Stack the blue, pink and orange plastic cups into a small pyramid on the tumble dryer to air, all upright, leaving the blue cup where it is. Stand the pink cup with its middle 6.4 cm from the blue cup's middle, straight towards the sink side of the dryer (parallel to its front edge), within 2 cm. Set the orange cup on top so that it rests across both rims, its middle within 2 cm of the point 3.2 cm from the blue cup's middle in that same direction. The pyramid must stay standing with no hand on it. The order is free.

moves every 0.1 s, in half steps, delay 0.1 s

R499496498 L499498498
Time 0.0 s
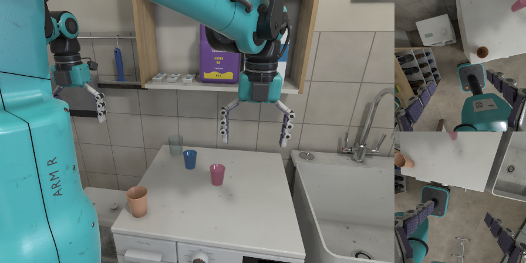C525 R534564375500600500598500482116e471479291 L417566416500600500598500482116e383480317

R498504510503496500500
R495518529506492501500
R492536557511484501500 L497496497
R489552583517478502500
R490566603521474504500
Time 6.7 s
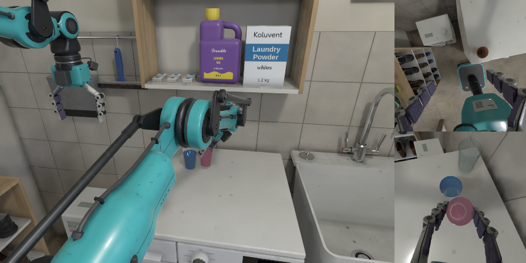C525 R510629479461586532565500576059e497546362 L417566416500600500598500482116e383480317

hold
hold
R494508499
R492518499500500497500
R490524500
R492524499
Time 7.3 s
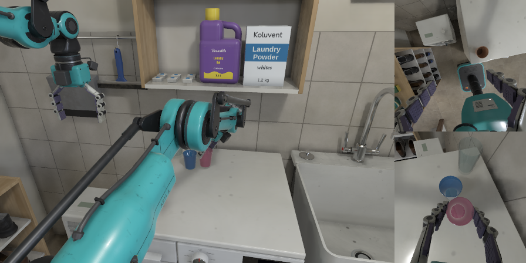C525 R510631479462587533565500576059e496547363 L417566416500600500598500482116e383480317

R494518499
R496510498
R499504498
hold
hold
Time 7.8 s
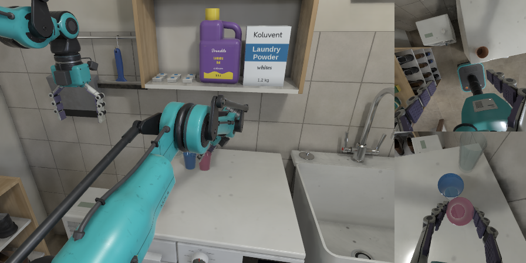C525 R509634479462587533565499576059e496548363 L417566416500600500598500482116e383480317

hold
R499498498500500500528
hold
hold
hold
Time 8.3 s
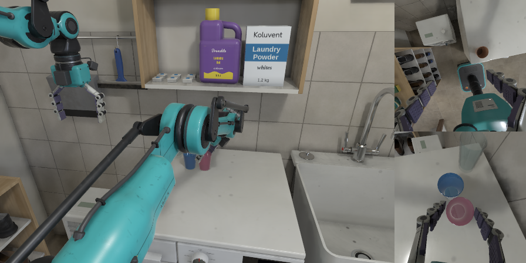C525 R509635479462587533565500576087e496549363 L417566416500600500598500482116e383480317

hold
hold
R502484493
R512466486
R515440468
R510416446
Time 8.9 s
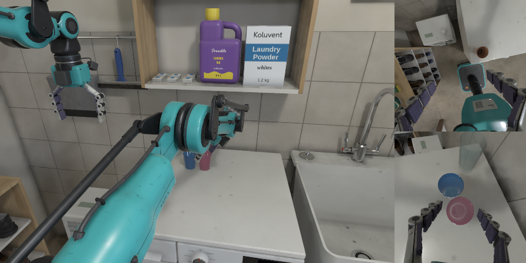C525 R510632478462587533565500576087e496545362 L417566416500600500598500482116e383480317

R492412422499500498500
R464426404
R436448395496500498504
R415472391496500498500
R404486393495500497513
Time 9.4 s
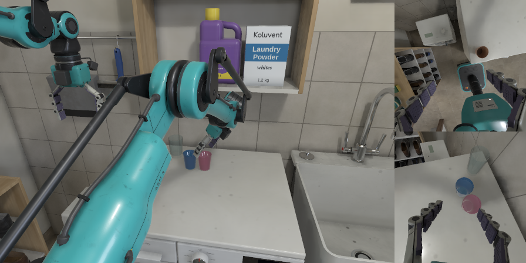C525 R505619463463587533565499576087e492519351 L417566416500600500598500482116e383480317

R398494392495498497500
R397494393495498497509
R398496392
R398496392496498498508
R398498392496498498500
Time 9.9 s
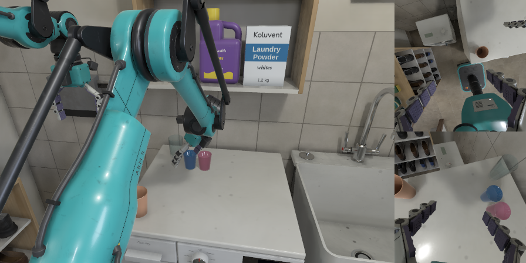C525 R486618442465589531565499576111e482502341 L417566416500600500598500482116e383480317

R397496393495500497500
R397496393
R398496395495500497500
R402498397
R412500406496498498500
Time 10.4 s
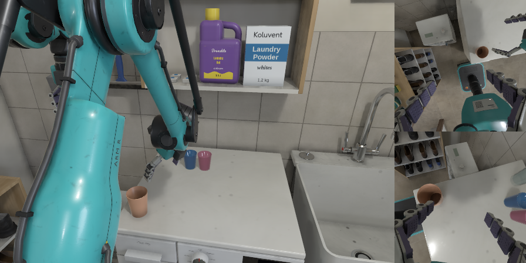C525 R466618421467590529565499576116e473493330 L417566416500600500598500482116e383480317

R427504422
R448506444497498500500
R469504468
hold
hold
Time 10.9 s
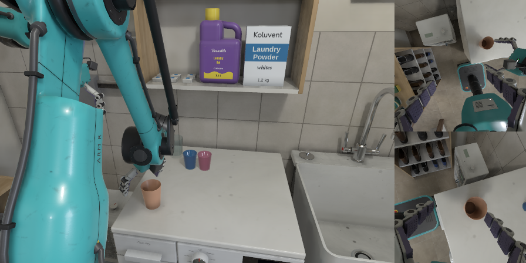C525 R455619409468591527565500576116e469490326 L416566416500600500598500482116e383481317

hold
hold
R512500511500506500500
R527506527500512500500
R539522548500520500500
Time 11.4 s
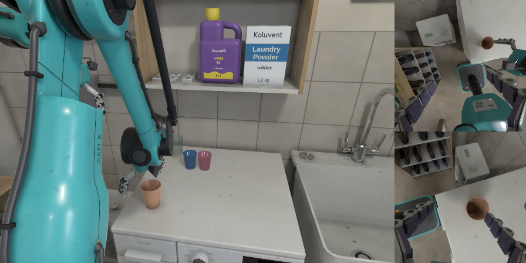C525 R456619410468591528566500575116e469490326 L416566416500600500598500482116e383480317

R543540563500526500500
R529560562500524500500
R510570551502520499500
R495566535502512499500
R488554523
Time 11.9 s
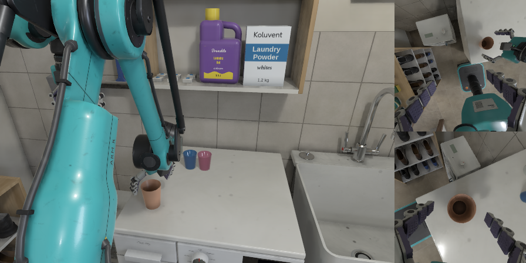C525 R461631421472591532576500565116e471499339 L417566416500600500598500482116e383480317

R490532510
hold
R498504501
R499498498500500500460
R499498498500500500460
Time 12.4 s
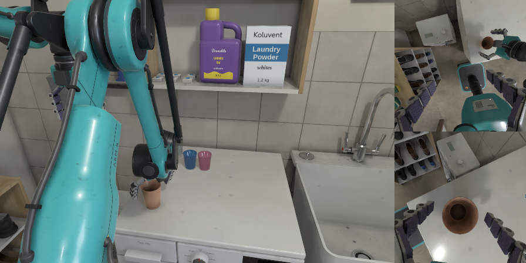C525 R459635423473591532577500564115e471502343 L417566416500600500598500482116e383480317

R499496498500500500460
R499496498500500500464
hold
hold
hold
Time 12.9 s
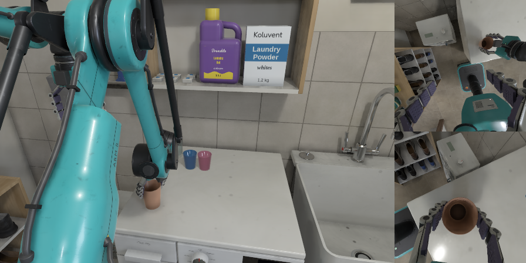C525 R459635423473591532577500564066e471502343 L417566416500600500598500482116e383480317

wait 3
R502476499
R501450502
R510420512500502500500
R521402529500504500500
R538404554
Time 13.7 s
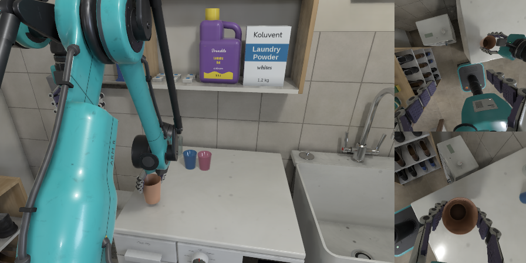C525 R460626425473591532577500563066e470497337 L416566416500600500598500482116e383480317

R554418577500504500500
R568438594503504500500
R574456605503506500500
R579466608
R578472610502506499500
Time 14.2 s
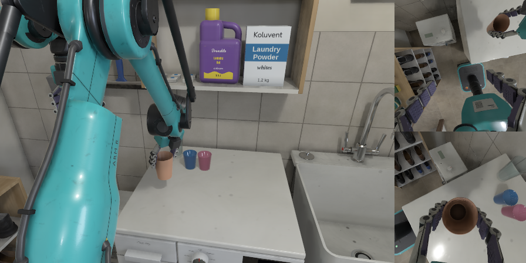C525 R473614442474591533579501561066e474499338 L417566416500600500598500482116e383480317

R580474610
R578474610502506499500
R580476610
R579480611503506500500
R576490608
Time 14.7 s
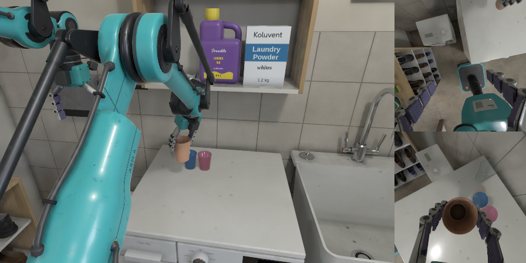C525 R488609464475591533581501559066e481511349 L417566416500600500598500482116e383480317

R571500602503504500500
R560514585503504500500
R547520565
R528518539
hold
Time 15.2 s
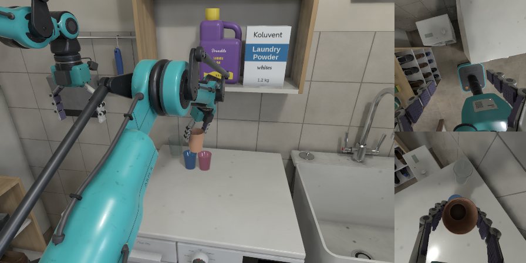C525 R500612481475591534582501557066e487529359 L417566416500600500598500482116e383480317

hold
hold
hold
hold
R499508498
R499518498
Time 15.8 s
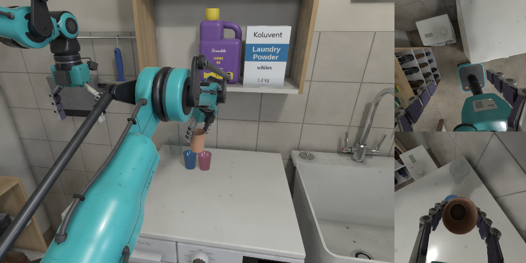C525 R500612482476591535582500557066e487530360 L417566416500600500598500482116e383480317

R499522498499500498500
R499520498
R499516498
R497510497
hold
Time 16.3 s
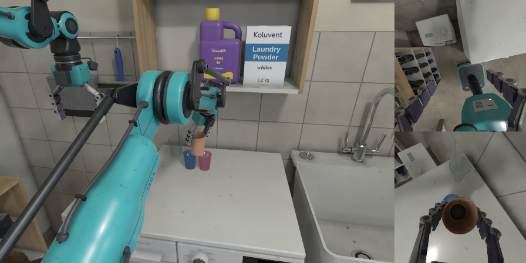C525 R500617482476591534582500557066e487532361 L417566416500600500598500482116e383480317

R497500497
R499498498
hold
hold
R499498498500500500530
hold
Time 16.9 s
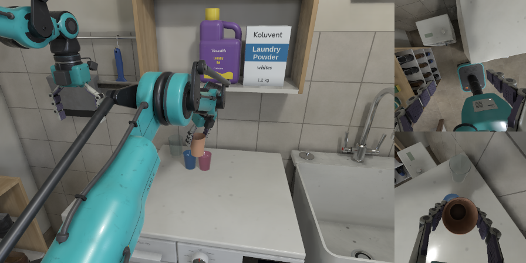C525 R500617482476591534582500557067e487532361 L417566416500600500598500482116e383480317

hold
hold
R500490497
R506472488
R511448478500500500504
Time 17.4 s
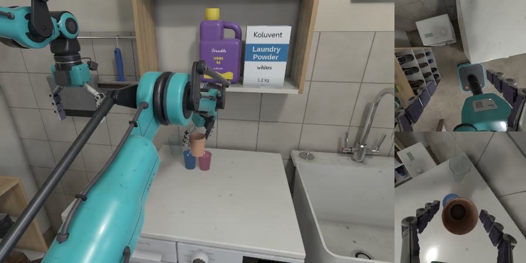C525 R500617482476591534582500557096e487532360 L417566416500600500598500482116e383480317

R517418458
R520396438500500500517
R515392413
R509398393500500500504
R498414379
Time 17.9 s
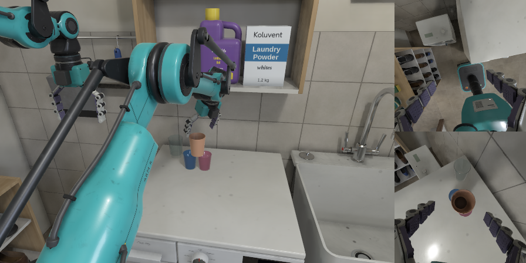C525 R504599470476591534582500557116e487513350 L417566416500600500598500482116e383480317

R494428374
R491442387
R492456407
R492472439
hold
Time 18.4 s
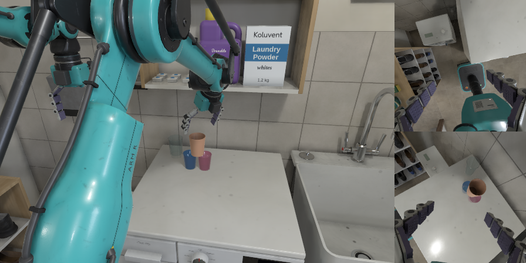C525 R503588449477591535582500557116e483496333 L417566416500600500598500482116e383480317

hold
R499496496
hold
hold
hold
